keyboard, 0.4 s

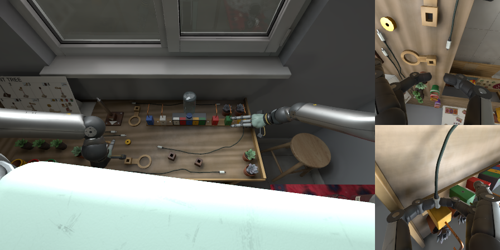R 322 753 412, -54 82 20, -84 -55 0, 5, tips 0 -13 128, 23 78 145, 0 10 131, -23 83 143. L -393 680 179, -37 93 7, -1 7 -100, 21, tips 0 20 129, 23 -103 129, 0 -18 130, -23 -103 129. Base. Camera 1555, 0 87 48, 100 0 0

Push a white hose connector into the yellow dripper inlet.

R> r1 w6 x5 L> x1
